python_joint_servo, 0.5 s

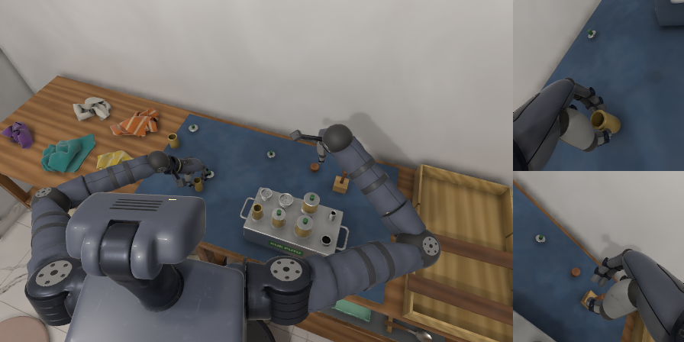R joints 62 73 -42 116 64 -87 45, 511 -370 269, 0 0 -100, 99 -17 0, 25, tips 14 27 124, 24 67 125, 7 66 125, -10 41 66, -22 39 59. L joints 69 37 -84 96 64 -49 13, 557 59 60, 0 0 -100, -64 76 0, 27, tips 15 -23 124, 24 -65 125, 6 -66 125, -10 -41 66, -21 -39 59. Torso joints 706. Base. Camera -105 -173 1029, 59 1 -81, 0 -100 -1
right.servo_j([1.074, 1.274, -0.731, 2.032, 1.118, -1.514, 0.792])
right.gripper.move(0.025)
right.move_thumb(0.014, 0.027, 0.124)
right.move_index(0.024, 0.067, 0.125)
right.move_middle(0.007, 0.066, 0.125)
right.move_ring(-0.010, 0.041, 0.066)
right.move_little(-0.022, 0.039, 0.059)
left.servo_j([1.199, 0.640, -1.467, 1.684, 1.124, -0.848, 0.229])
left.gripper.move(0.027)
left.move_thumb(0.015, -0.023, 0.124)
left.move_index(0.024, -0.065, 0.125)
left.move_middle(0.006, -0.066, 0.125)
left.move_ring(-0.010, -0.041, 0.066)
left.move_little(-0.021, -0.039, 0.059)
torso.move(0.706)
base.move(0.000, 0.000, 0.000)

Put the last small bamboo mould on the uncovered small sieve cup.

right.servo_j([1.072, 1.276, -0.731, 2.033, 1.118, -1.511, 0.793])
right.move_thumb(0.015, 0.027, 0.125)
right.move_little(-0.022, 0.039, 0.058)
left.servo_j([1.247, 0.643, -1.472, 1.712, 1.149, -0.877, 0.253])
left.gripper.move(0.010)
left.move_thumb(0.016, -0.040, 0.120)
left.move_index(0.023, -0.058, 0.123)
left.move_middle(0.006, -0.060, 0.123)
left.move_ring(-0.010, -0.041, 0.061)
left.move_little(-0.020, -0.040, 0.055)
